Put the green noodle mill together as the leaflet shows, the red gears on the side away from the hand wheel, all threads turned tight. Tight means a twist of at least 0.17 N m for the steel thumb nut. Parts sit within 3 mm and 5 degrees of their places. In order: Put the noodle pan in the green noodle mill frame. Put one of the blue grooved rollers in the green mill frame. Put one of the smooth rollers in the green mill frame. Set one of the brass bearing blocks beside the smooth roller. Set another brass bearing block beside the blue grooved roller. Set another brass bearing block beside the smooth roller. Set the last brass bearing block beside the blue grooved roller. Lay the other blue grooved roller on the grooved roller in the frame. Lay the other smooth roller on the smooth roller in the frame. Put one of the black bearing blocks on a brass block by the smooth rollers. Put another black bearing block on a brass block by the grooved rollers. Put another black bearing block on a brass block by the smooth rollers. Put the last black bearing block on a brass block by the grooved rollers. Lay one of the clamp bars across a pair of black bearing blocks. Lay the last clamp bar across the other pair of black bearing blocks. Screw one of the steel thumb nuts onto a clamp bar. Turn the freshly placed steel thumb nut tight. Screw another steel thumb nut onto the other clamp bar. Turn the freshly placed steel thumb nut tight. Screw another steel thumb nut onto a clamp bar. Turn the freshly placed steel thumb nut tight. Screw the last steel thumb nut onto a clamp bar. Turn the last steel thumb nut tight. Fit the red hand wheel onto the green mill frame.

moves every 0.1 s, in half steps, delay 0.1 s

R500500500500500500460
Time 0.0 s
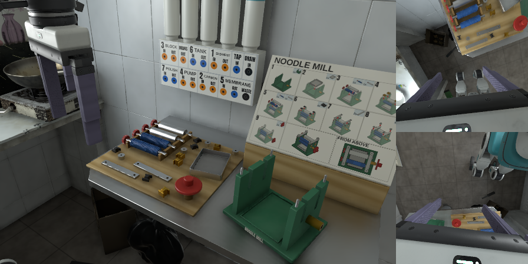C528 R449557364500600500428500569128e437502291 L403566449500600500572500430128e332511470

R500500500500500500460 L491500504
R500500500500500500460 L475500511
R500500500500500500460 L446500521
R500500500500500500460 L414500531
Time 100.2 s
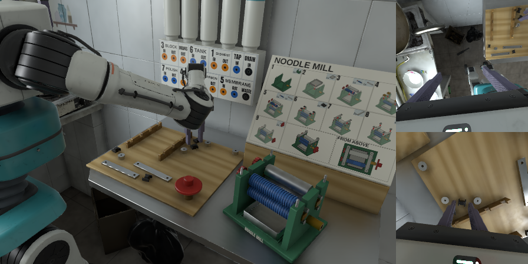C528 R501633483500600500409500460038e499565408 L370543490500600500588500452128e298498491

R500514500
hold
R500502500
R500500500500500500462
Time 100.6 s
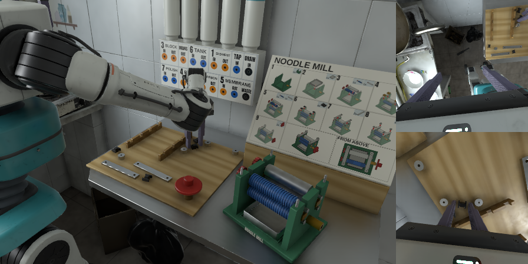C528 R501637483500600500408500460038e499566408 L370543490500600500588500452128e298498491

hold
hold
hold
hold
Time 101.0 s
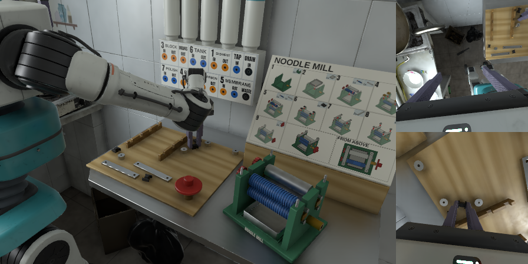C528 R501637483500600500408500460024e499566408 L370543490500600500588500452128e298498491

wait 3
R502486498
R505470495500498500500
R517452477500486500500
R534442456500474502500
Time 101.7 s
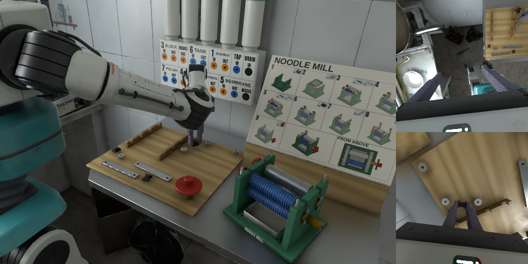C528 R502632482500600500409500458024e500565407 L370543490500600500588500452128e298498491

R552436435500464502500
R564434419500454500500
R570436412498450500500
R570438409498448502500
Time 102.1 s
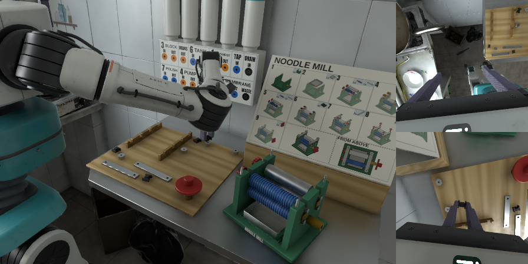C528 R514618466501600501426501433024e509558394 L370543490500600500588500452128e298498491

R573442407498448502500
R573446407500448502500
R573448407500446500500
R575448407500444500500
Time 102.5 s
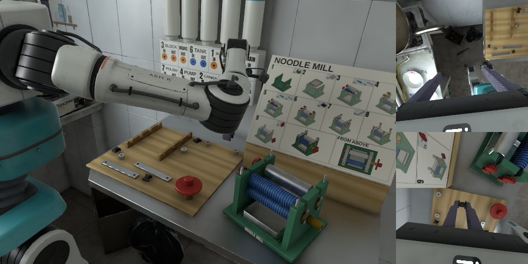C528 R531605446500600500458500409024e515549375 L370543490500600500588500452128e298498491

R575450405500446500500
R575454405500446500500
R575456405498444500500
R576458404498444500500
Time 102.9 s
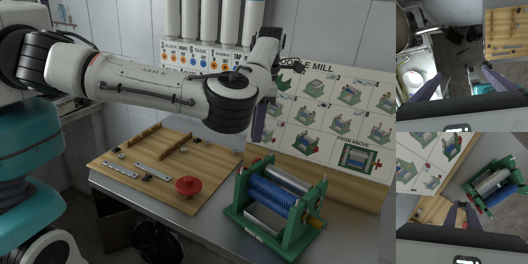C528 R548594424500600501499501400024e516540359 L370543490500600500588500452128e298498491

R578464402500442500500
R580474400500442500500
R578492402500442498500
R575512407500444498500
